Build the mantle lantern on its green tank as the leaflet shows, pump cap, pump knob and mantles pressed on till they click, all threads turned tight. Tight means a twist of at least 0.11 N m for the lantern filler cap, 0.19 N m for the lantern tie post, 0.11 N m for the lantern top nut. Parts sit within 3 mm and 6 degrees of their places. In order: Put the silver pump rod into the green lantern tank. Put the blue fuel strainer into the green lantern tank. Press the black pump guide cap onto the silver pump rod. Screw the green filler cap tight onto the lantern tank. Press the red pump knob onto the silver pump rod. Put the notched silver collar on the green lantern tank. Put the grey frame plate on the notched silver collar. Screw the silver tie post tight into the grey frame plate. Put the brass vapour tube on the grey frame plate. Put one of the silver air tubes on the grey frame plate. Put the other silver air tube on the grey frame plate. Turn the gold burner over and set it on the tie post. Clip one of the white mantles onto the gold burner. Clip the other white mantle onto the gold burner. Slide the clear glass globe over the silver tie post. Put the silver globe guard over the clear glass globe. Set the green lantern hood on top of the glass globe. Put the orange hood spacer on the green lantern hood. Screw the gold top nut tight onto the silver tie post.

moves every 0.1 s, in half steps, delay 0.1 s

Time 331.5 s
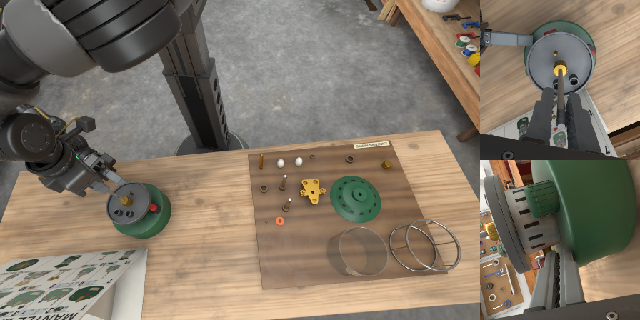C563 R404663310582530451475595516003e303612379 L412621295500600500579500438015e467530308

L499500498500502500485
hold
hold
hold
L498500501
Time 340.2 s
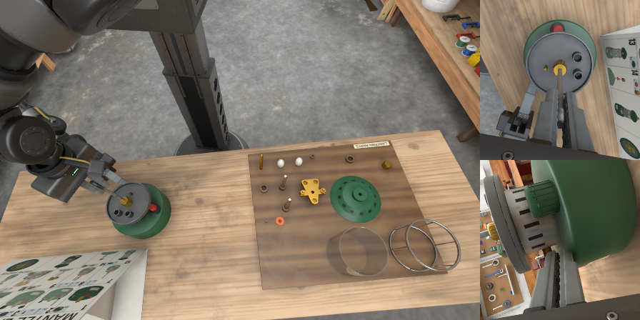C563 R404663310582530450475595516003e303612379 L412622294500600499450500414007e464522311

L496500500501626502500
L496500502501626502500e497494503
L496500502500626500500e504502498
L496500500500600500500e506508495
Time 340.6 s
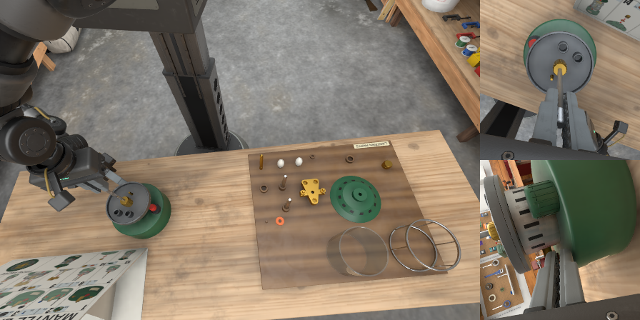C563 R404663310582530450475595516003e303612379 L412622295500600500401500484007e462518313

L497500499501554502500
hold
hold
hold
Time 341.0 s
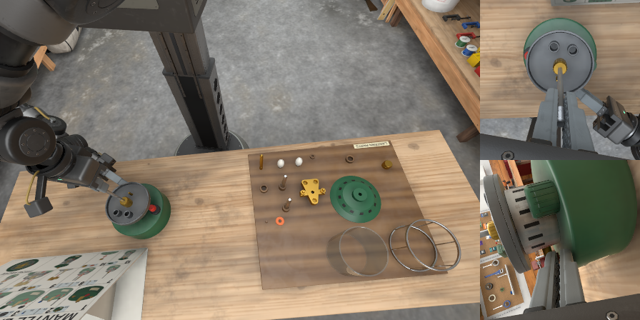C563 R404663310582530450475595516003e303612379 L412622295500600500402500518007e462519312

L497498499500500500524
hold
hold
L500500500
hold
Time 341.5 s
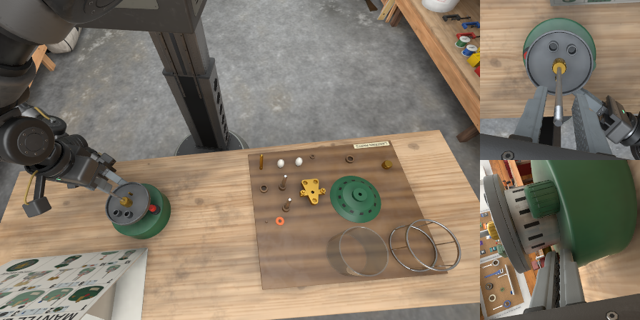C563 R404663310582530450475595516003e303612379 L411622295500600500402500519031e462519312

hold
L502506504492500502500
L502516510482500504500
L504526518468500506500
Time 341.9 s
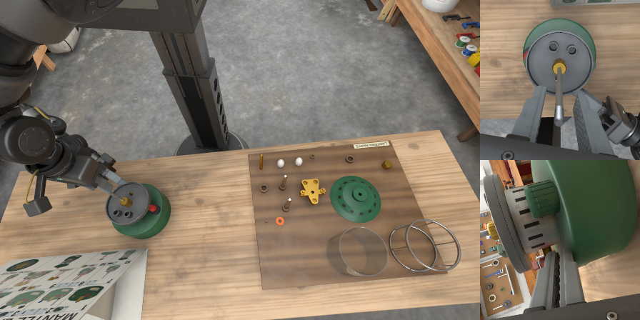C563 R404663310582530450475595516003e303612379 L411622295500600498402500519031e462519312

L505532526457500507500
L507536530450500510500
L506538528448500511500e456532505
L504542514448500511500e445566501
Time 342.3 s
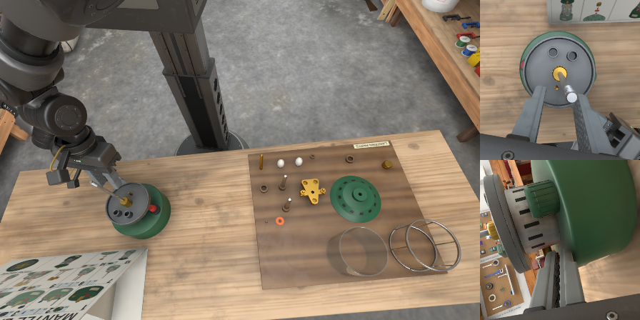C563 R404663310582530450475595516003e303612379 L413628300495596471402500519031e461520312

L499546494447500509500e435590503
L495544480449500508500e424596513
L494542477453500508500e415590526
L493540475461500507500e433582526
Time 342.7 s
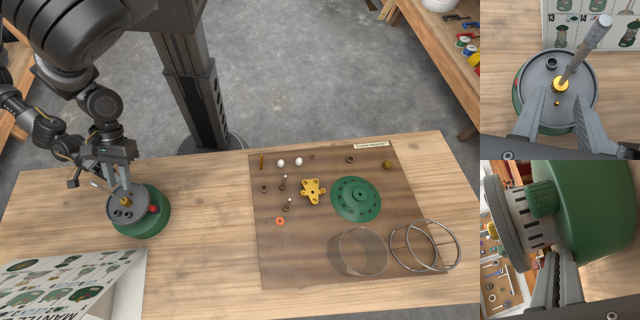C563 R404663310582530450475595516003e303612379 L413637300489579440402500518031e449535313

L493540470474500505500e474578510
L495538469484500503500e504568494
L499532474e522552490
L499520483e516528492
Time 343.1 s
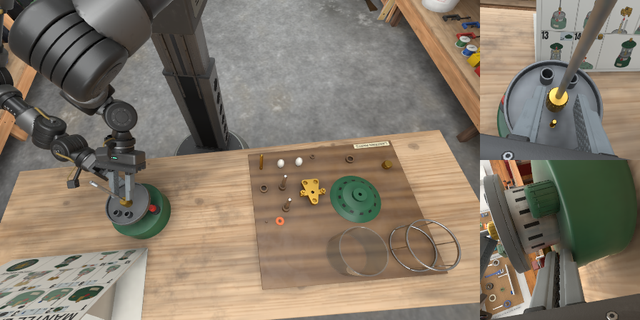C563 R404663310582530450475596516003e302613379 L411645295485565425402499519031e442551316

L500510491e511512495
hold
hold
hold
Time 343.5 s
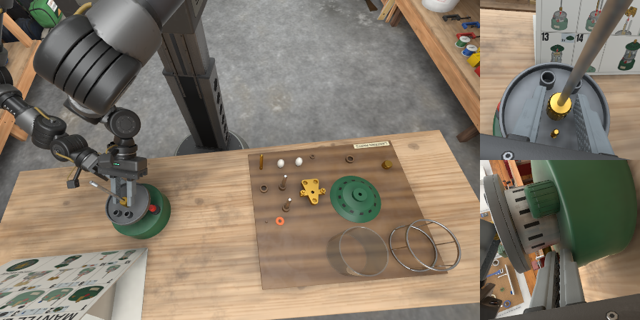C563 R404663310582530450475595516003e303612379 L411647292486564425402500519031e444554314

L500500500
hold
L500500500500500500469
hold
hold
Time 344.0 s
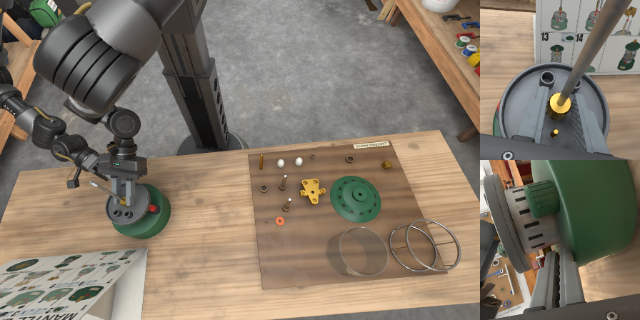C563 R404663310582530450475595516003e303612379 L411647293485564425402500519023e444554314

hold
L500500500500506500500e515502493
L500502500500516500500e542506481
L498502501500524500500e564506471
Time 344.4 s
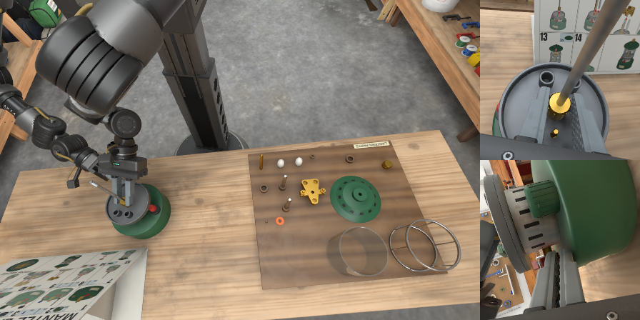C563 R404663310582530450475596516003e303612379 L411647293484564425402500521023e445554314

L498502501502528499500e579498466
L498502501502528499500e583494471
L498502501500528500500e577484476
L499502503500530500500e564470482
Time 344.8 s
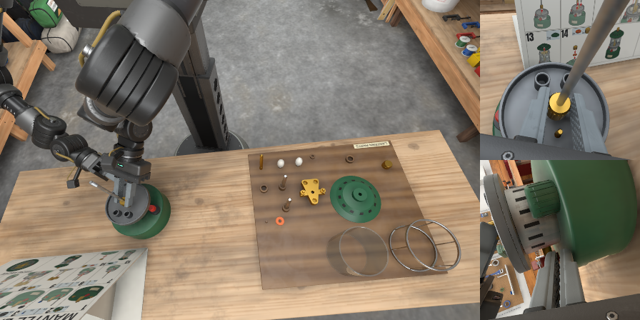C563 R404663310581530450475595516003e303612379 L411647293471564429408500538023e459555309

L499502503502530499500e554464488
L499502503502524499500
hold
hold
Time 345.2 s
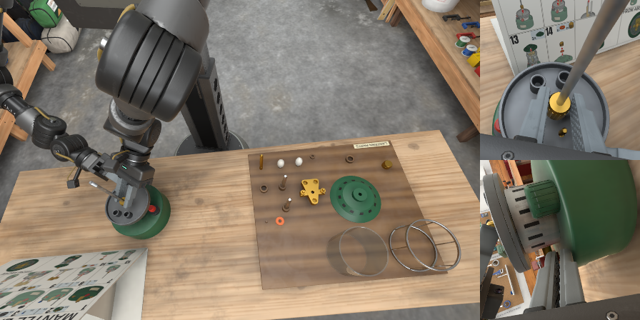C563 R404663310581530450475595516003e303612379 L410647293459564435415500553023e469549306

hold
L500500500500502500510
L500500500500502500508
hold
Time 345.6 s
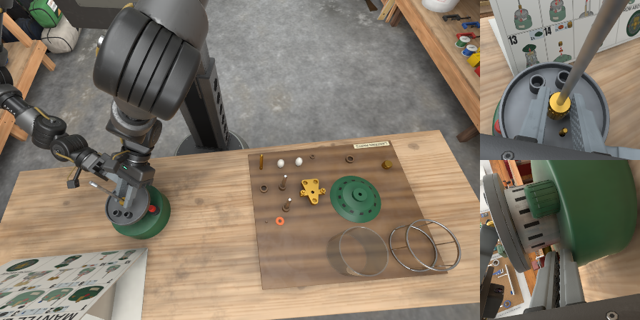C563 R404663310582530450475595516003e303612379 L411647293459564435416500554028e469548306

hold
hold
hold
L509480514e537508494
L522462529502500499500e573518491
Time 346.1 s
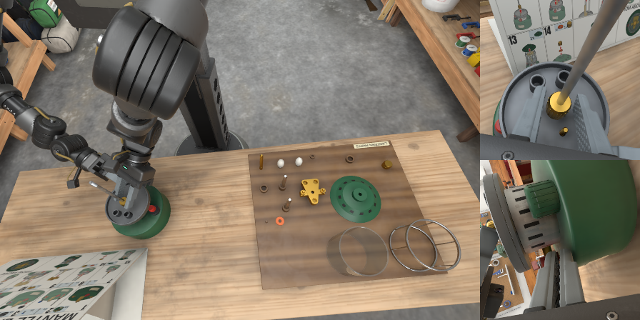C563 R404663310582530450475595516003e303612379 L411647293458564435416500554031e469548306

L550458541505500496500e599530490
L576468546510502493500e612530495
L606488548517502488500e624526502
L626506545519504485500e634506513
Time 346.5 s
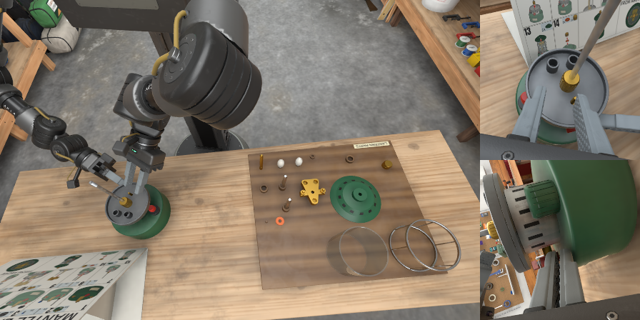C563 R404663310582530450475595516003e303612379 L422640302460569439416500555031e487553304

L637518545522504481500e641502523
L640520546523504483500e661512543
L641520548525504482500e667516557
L641518548525504482500e657504569
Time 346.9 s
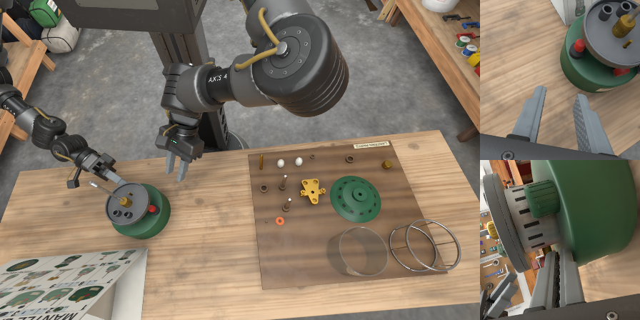C563 R404663310582530450475595516003e303612379 L450643311468581451418502557031e516555309

L639518548525506482500e646494583
L637518549525506482500e641498596
L636516547524504485500e630496610
L633516545524504485500e609490608
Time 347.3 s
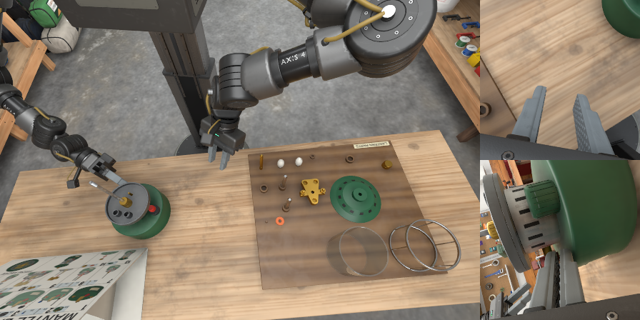C563 R404663310582530450475595516003e303612379 L477646321477591467421502561031e547555325

L617514539520504486500
L596512533518504487500
L573510526515502489500
L555506519510502493500
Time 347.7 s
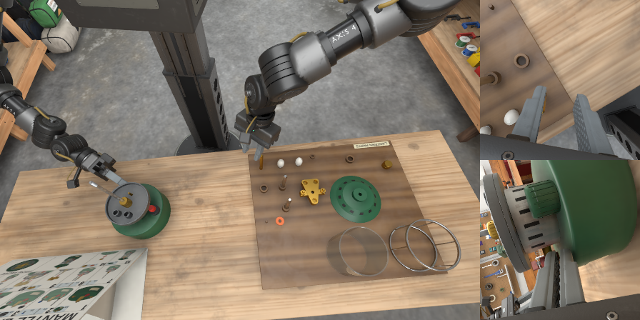C563 R404663310581530450475595516003e303612379 L500649328484597480422500563031e566554346

L531504510
L512502503504500498500
hold
hold
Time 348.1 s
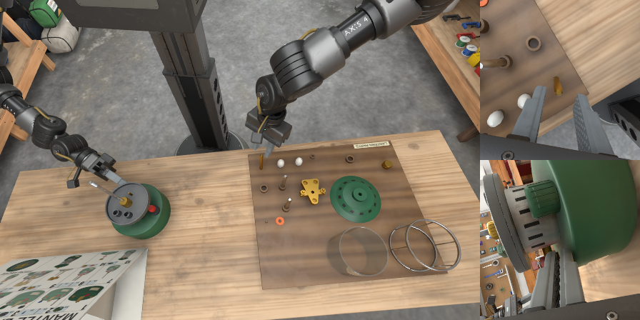C563 R404663310581530450475595516003e303612379 L506649331486598484423499563031e570553352

L497500499499500498500
hold
L500500500
L502512499500500500494
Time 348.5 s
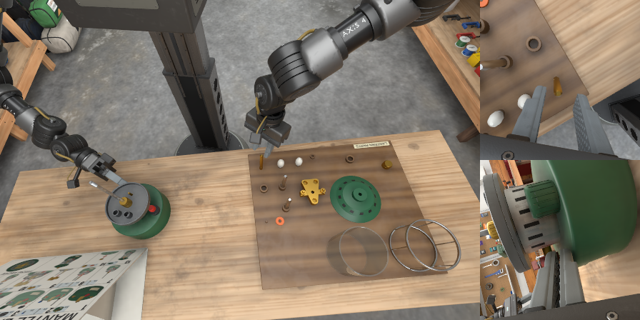C563 R404663310582530450475595516003e303612379 L506649330487598484423500563031e569553351

L501532497
L500548500
L500554500
L500548500
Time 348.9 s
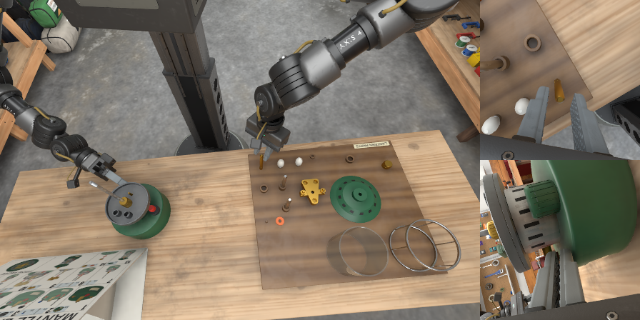C563 R404663310582530450475595516003e303612379 L506656330487598484423500563025e569556350

L499538498
L500522500
L500510500
hold
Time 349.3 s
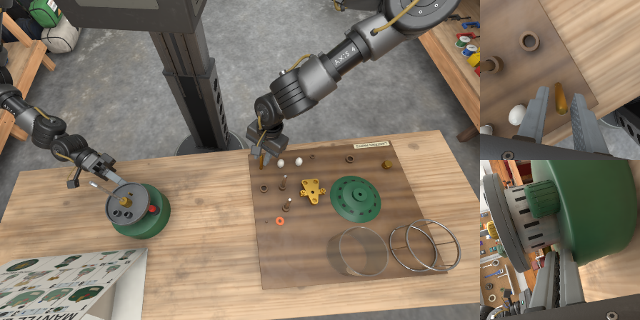C563 R404663310582530450475595516003e303612379 L506663330487598484423500564025e567560349

hold
hold
L498500501500500500475
hold
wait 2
